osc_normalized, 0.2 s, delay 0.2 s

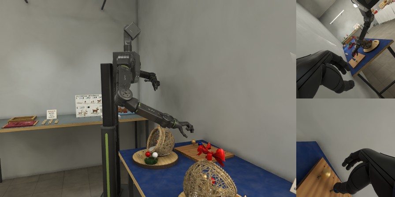R 499 -291 104, 55 4 -84, 68 56 47, 40, tips 13 13 105, 20 65 105, 5 66 106, -9 34 55, -18 33 50. L 242 332 365, 14 -39 -91, -31 85 -42, 22, tips 12 -22 104, 20 -56 106, 5 -57 105, -8 -34 56, -18 -33 50. Base. Camera 372 -1632 473, -10 99 -10, 99 10 -2

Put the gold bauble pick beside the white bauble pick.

[0.014, 0.009, -0.025, 0.000, 0.000, 0.000, 0.01, 0.000, 0.000, 0.000, 0.000, 0.000, 0.000, 0.000, 0.000, 0.000, 0.000, 0.000, 0.000, 0.000, 0.000, 0.000, 0.000, 0.000, 0.000, 0.000, 0.000, 0.000, 0.45, 0.000, 0.000, 0.000, 0.000, 0.000, 0.000, 0.000, 0.000, 0.000, 0.000, 0.000, 0.000, 0.000, 0.000, 0.000, 0.000, 0.000, 0.000]
